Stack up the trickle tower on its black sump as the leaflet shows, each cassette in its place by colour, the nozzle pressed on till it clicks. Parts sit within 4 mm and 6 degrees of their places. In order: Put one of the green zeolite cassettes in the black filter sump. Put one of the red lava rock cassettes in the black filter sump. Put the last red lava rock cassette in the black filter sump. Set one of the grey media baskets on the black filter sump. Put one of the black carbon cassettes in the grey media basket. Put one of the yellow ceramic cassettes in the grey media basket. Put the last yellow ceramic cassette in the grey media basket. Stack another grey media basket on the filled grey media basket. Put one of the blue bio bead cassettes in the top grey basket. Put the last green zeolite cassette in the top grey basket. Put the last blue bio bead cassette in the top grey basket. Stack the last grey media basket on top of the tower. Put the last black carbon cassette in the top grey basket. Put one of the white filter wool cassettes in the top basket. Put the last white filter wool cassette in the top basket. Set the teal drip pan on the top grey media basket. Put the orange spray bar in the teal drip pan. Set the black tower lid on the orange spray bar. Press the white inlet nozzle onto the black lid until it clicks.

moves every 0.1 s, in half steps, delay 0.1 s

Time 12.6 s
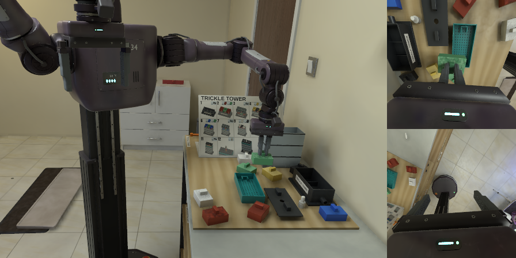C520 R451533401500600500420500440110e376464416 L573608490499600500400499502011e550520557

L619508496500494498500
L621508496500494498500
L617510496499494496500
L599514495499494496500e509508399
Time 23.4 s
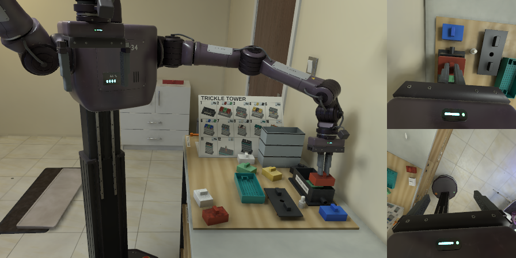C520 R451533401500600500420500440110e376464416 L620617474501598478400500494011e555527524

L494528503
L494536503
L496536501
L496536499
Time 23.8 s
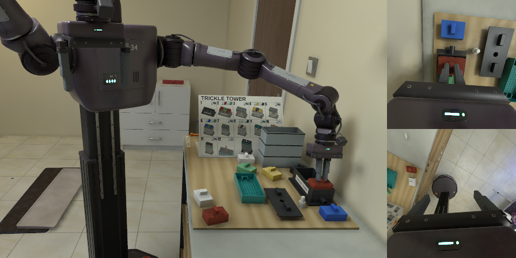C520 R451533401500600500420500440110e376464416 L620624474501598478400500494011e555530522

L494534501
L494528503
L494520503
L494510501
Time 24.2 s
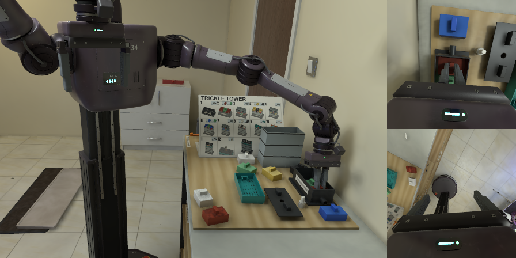C520 R451533401500600500420500440110e376464416 L620632474501598478400500494011e554535518

hold
L494498503
hold
hold
L494498501500500500523
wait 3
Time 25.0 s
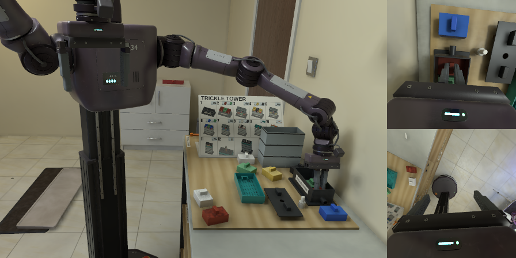C520 R451533401500600500420500440110e376464416 L620633474501598478400500494011e554536517

hold
hold
hold
hold
L496484503
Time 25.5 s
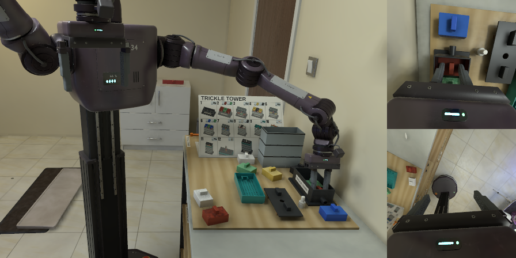C520 R451533401500600500420500440110e376464416 L620633474501598478400500494034e554536517

L496464503
L488454500
L475454494500498500500
L453462486502496500500
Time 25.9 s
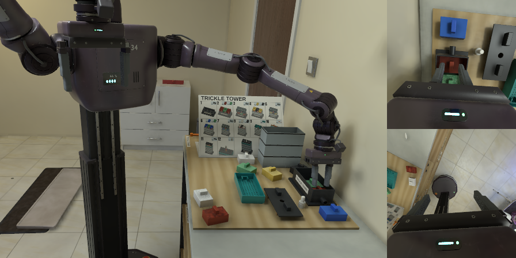C520 R451533401500600500420500440110e376464416 L620628474501598478400500494034e555532521

L425474476506494501500e502474544
L406484469506492501500e500480538
L395492465506492501500
L390496462506490501500
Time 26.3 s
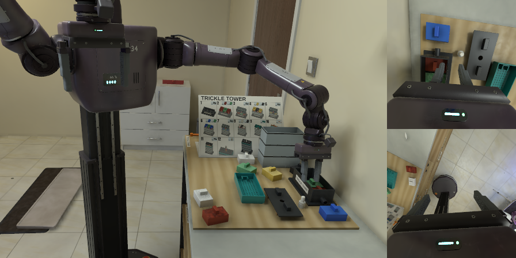C520 R451533401500600500420500441110e376465416 L606622469502598481401500489034e555527533

L388498462509490503500
L390496464507492503500
L390498464507492503500
L390500464509490503500e502500463
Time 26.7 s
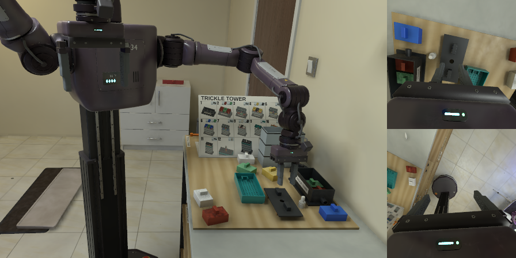C520 R451533401500600500420500440110e376464416 L581621460503599487402500482034e555527535

L388498462507490503500e502500453
L388496464506490501500e500506451
L390498464506490501500e497506438
L390500464507490503500e494510430
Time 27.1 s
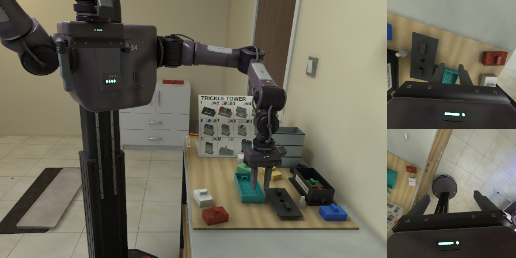C520 R451533401500600500420500440110e376464416 L557621452503600492403501475034e555527527

L392498464507490503500e489514425
L397500467507492503500e485508421
L410506471507492503500e484496428
L432512479e484496440
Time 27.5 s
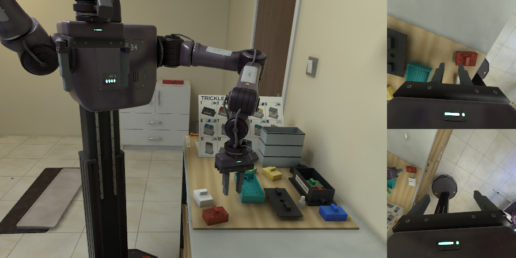C520 R451533401500600500420500440110e376464416 L534621444501600498405501468034e553529512

L460516489502498502500e488508464
L479512495e493510481
L492506501
hold
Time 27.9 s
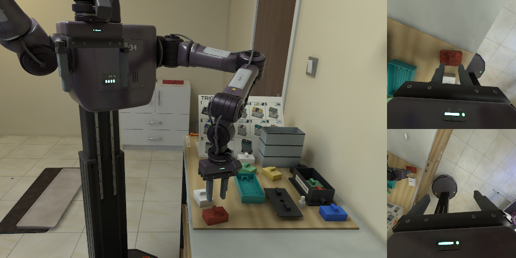C520 R450533400500600500420500440110e376464416 L523625440500600500406500465034e551530503

hold
hold
L504516501
L508534501
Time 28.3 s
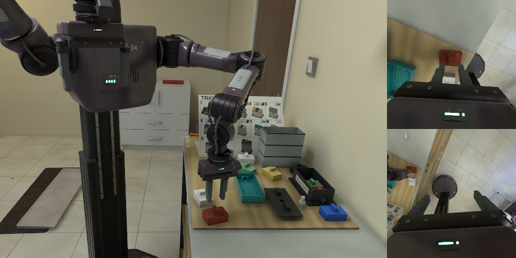C520 R451533401500600500420500440110e376464416 L523625440500600500406500465034e551530503

L505540503
L500538502
L500528502
L498518502
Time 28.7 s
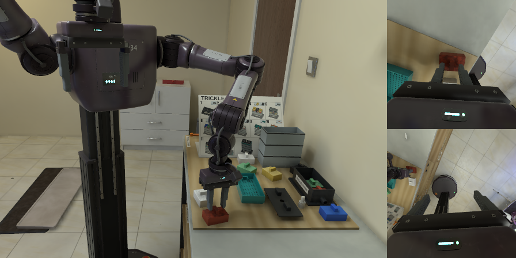C520 R451533401500600500420500440110e376464416 L525633440500600500406500465034e550534502

L498508500
hold
L498498502
hold
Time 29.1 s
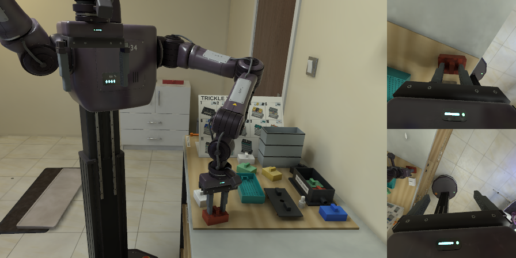C520 R451533401500600500420500440110e376464416 L525636440500600500406500465034e550535502

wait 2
L498498502498500500466
hold
L498500500500500500500
hold
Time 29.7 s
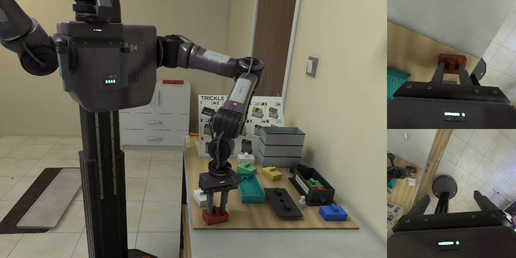C520 R451533401500600500420500440110e376464416 L525636440500600499406500465034e550535503

L498498502
hold
hold
hold
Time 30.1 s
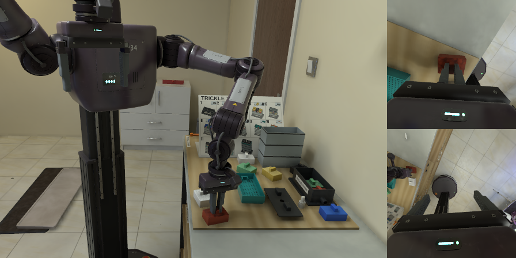C520 R451533401500600500420500440110e376464416 L524636440500600500406500465012e550535502

L500486502
L501462504
L516446513
L542440529500504500500e517460538
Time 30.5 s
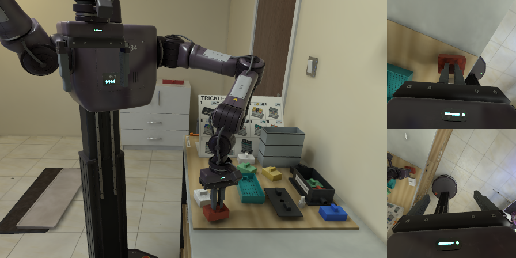C520 R451533401500600500420500440110e376464416 L525631441500600499406500465011e551534503

L567448547500506500500
L587462558500508500500
L596474565500510500500
L599482566500510500500
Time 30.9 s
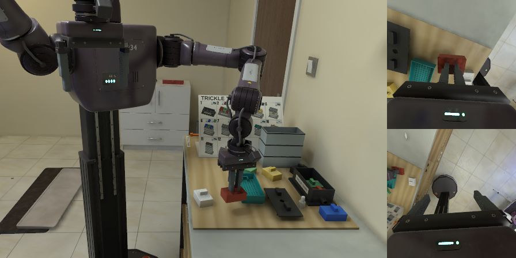C520 R451533401500600500420500440110e376464416 L541621451500600499405500470011e555526517

L601486566500508500500
L599488566502508500500e498486557
L597488567502510498500e500486545
L597486567500510498500
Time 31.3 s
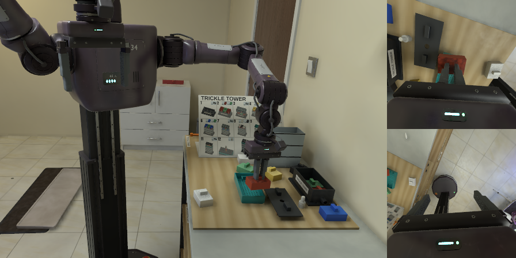C520 R451533401500600500420500440110e376464416 L564618466499600500403499477011e555524534

L599486566500508498500
L598488564500508498500
L598488564500510500500
L597486567502510500500
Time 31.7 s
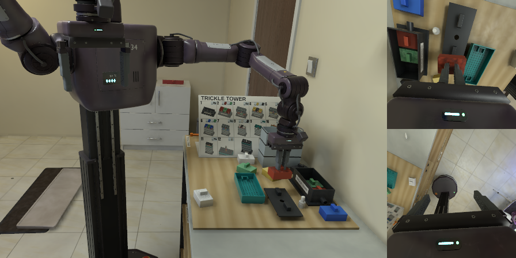C520 R451533401500600500420500440110e376464416 L587616481500600499401499484011e554522543

L596486565502510498500
Re506500501 L594488565500510498500e504494475
L587494560500508498500e506496464
L573500548500506498500e508506454
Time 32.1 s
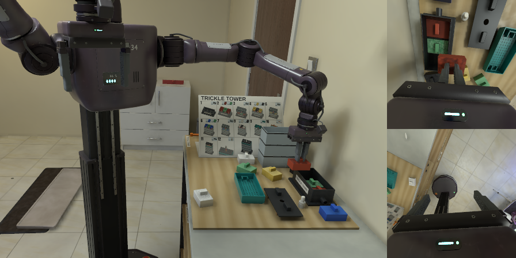C520 R451533401500600500420500440110e376464416 L609614496499600499400499491011e554522542

L548510532502504498500e506512454
L523518516e502512465
L505518505
L496510503
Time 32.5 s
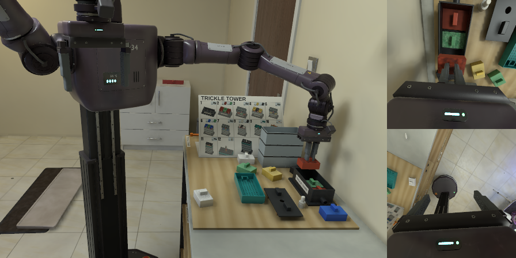C520 R451533401500600500420500440110e376464416 L619617502500600500400500494011e555523534

hold
hold
hold
hold
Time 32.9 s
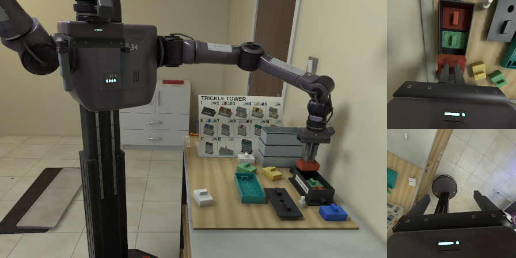C520 R451533401500600500420500440110e376464416 L619618502500600500400500494011e555524534

hold
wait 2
L494496501
hold
L494496501
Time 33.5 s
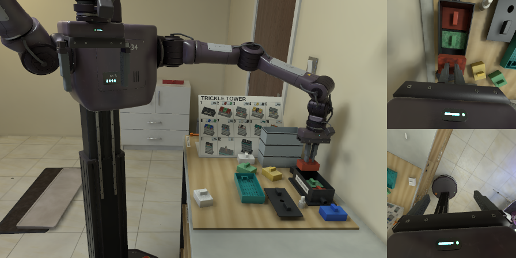C520 R451533401500600500420500440110e376464416 L619618502500600500400500494011e555524534

hold
hold
L497502496
L497508494500502500500
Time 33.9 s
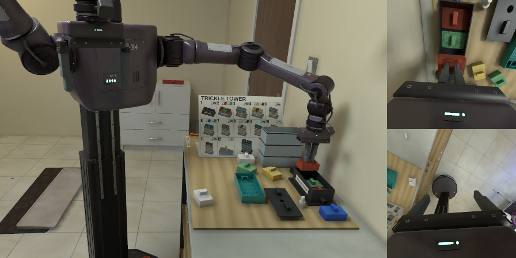C520 R451533401500600500420500440110e376464416 L619618502500600500400500494011e555524535

L495522497
L496536501
L496544503
L496542501
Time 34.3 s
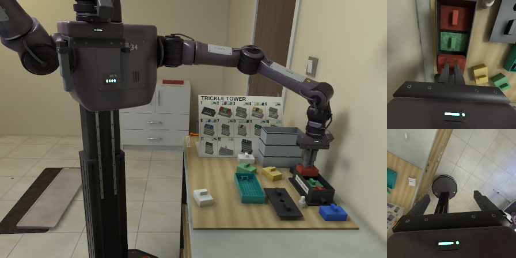C520 R451533401500600500420500440110e376464416 L619625501500600500400500495011e555527532

L496538501
L496530501
L496516501
L496504501
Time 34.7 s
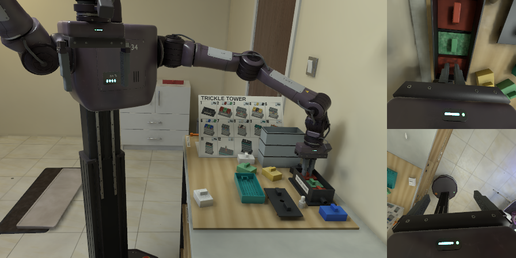C520 R451533401500600500420500440110e376464416 L619634501500600500400500495011e555532528

hold
hold
L496496501500500500523
hold
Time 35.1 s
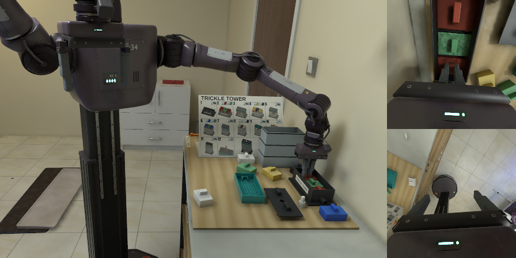C520 R451533401500600500420500440110e376464416 L619634501500600500400500495011e555533527

hold
L494498503
hold
hold
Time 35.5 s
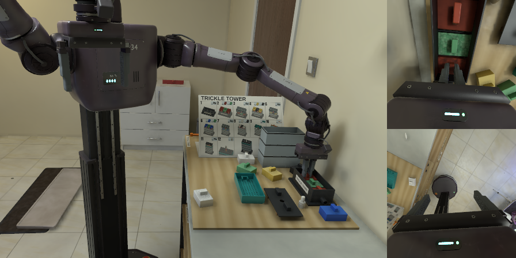C520 R451533401500600500420500440110e376464416 L619634501500600500400500495011e555533527

hold
hold
L496496501
hold
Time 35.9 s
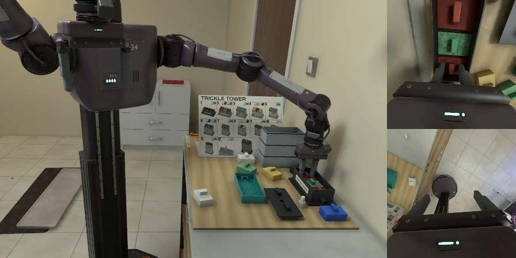C520 R451533401500600500420500440110e376464416 L619634501500600500400500495034e555533527

L496492501
L494476501
L492456499
L483440495
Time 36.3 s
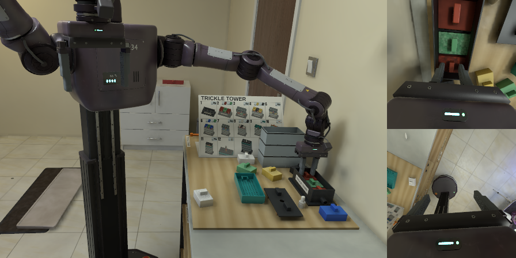C520 R451533401500600500420500440110e376464416 L619631501500600500400500495034e555532528

L468434491
L444430483
L423430477
L412430470
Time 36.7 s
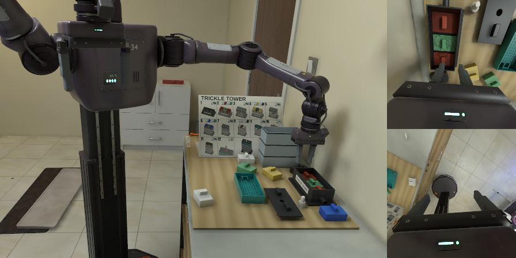C520 R451533401500600500420500440110e376464416 L610616498500600500400500495034e555524540

L407432467
L407432467e489478530
L409436467e493472517
L413440468e495468507
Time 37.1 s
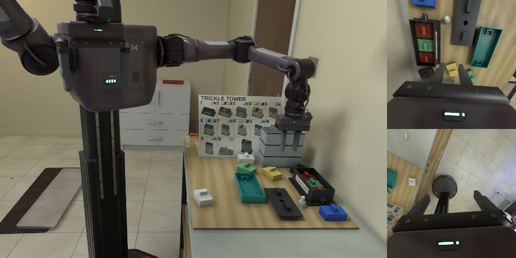C520 R451533401500600500420500440110e376464416 L590601491501600499400501495034e552519552

L420444473e496454499
L418444473e495448495
L412438470e493442493
L407434469e491438485
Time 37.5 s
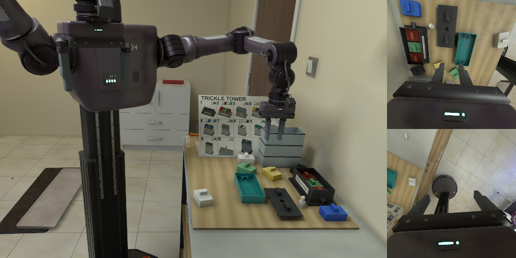C520 R451533401500600500420500440110e376464416 L572589484501600499400501495034e550511554

L407432469e490436479
L407434469e490440475
L407434467e489442469
L409440469e488446466
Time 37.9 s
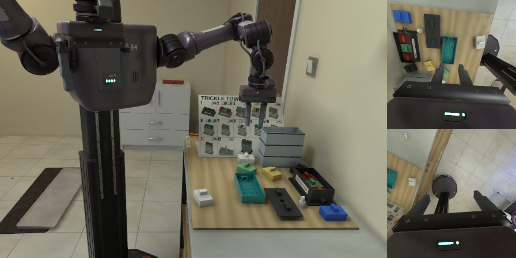C520 R451533401500600500420500440110e376464416 L553574477501600500400501495034e548498551

L416446470e488452466
L431462475
L450484482
L470498491
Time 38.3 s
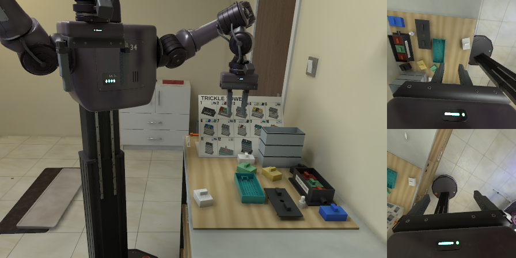C520 R451533401500600500420500440110e376464416 L536564471501600500400501495034e545488545

L487502498
hold
L498498500
hold
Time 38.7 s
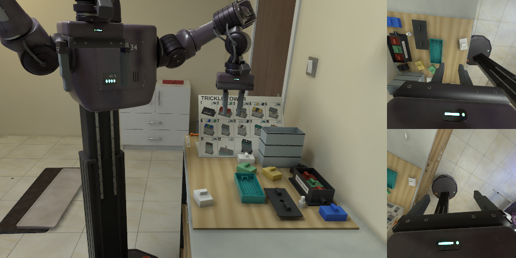C520 R451533401500600500420500440110e376464416 L534565470500600500400500495034e545487543

B500500502
B500500509
B500501520
B499501530
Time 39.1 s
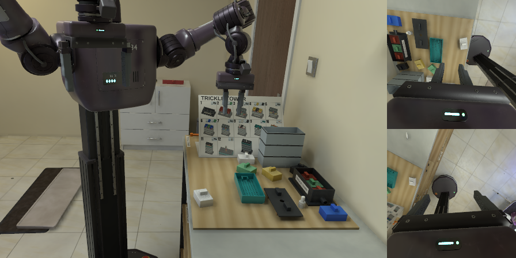C520 R453533401500600500421500439110e377464415 L535565472500600500400500493034e545487545

B499501539
B499501548
B499502556
B499502562
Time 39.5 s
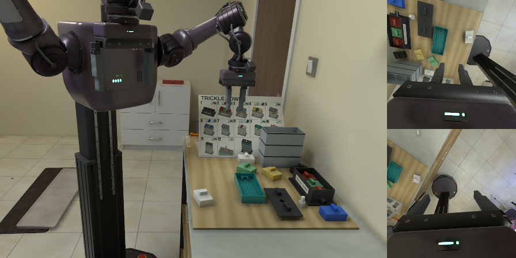C520 R467533407500600500430500429110e389464411 L539565488500600500402500480034e540487559

B499502567
B499502572
B499502576
B498502578
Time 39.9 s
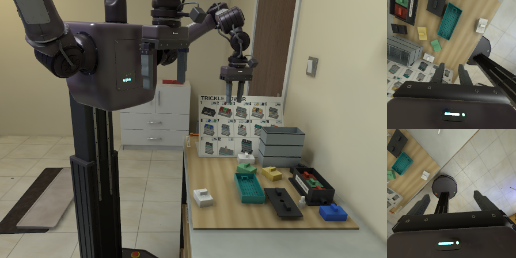C520 R488533419500600500446500416110e410464407 L541565514500600500409500459034e527487583

B498502578
B499502577
B499502574
B498502571
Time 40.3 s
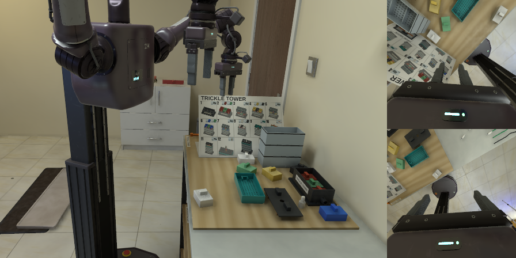C520 R508533438500600500468500405110e436464407 L537565543500600500421500438034e507487606

B498502566
B499502560
B500502552
B499501545
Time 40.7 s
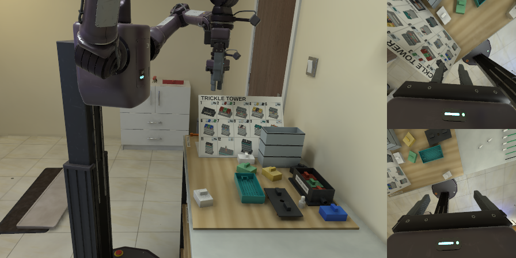C520 R521533457500600500488500401110e457464413 L528565566500600500435500424034e485487622

B499501536
B500501526
B500500516
B500500507
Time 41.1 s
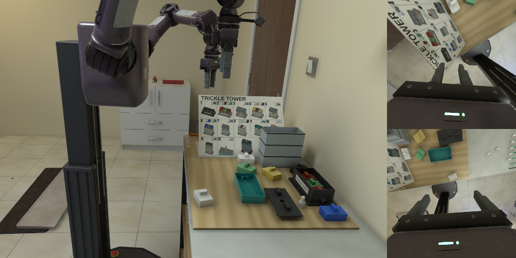C520 R526533468500600500498500400110e468464418 L522565576500600500443500418034e472487629

B500500506
B500500513
B500501525
B500502535
